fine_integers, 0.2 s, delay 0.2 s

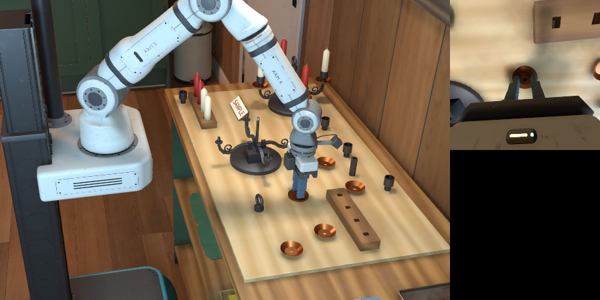R 539 -236 31, -1 0 -100, 0 -100 0, 23. Base. Camera -6 -1535 998, 22 83 -52, 97 -24 3
53890,-23625,3124,-31398,-4,88,2322,0,0,0

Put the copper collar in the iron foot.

53548,-22075,7839,-31397,-4,73,1359,1,-1,3
